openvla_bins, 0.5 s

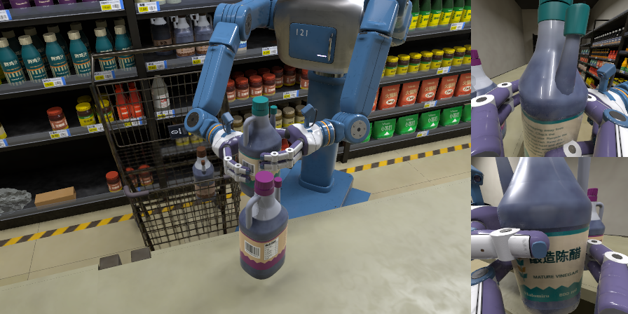R 58 18 824, 63 45 -63, -78 37 -51, 80, tips 0 -51 145, 12 47 147, -12 47 147. L 50 -18 803, -94 22 -26, -34 -52 78, 76, tips 0 46 145, 12 -47 146, -12 -47 147. Camera 1499, -3 -81 -59

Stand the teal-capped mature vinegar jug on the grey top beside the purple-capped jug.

128 128 128 128 128 128 213 128 89 132 128 163 132 128 164 132 128 128 128 128 128 128 123 128 128 128 128 128 128 128 128 128
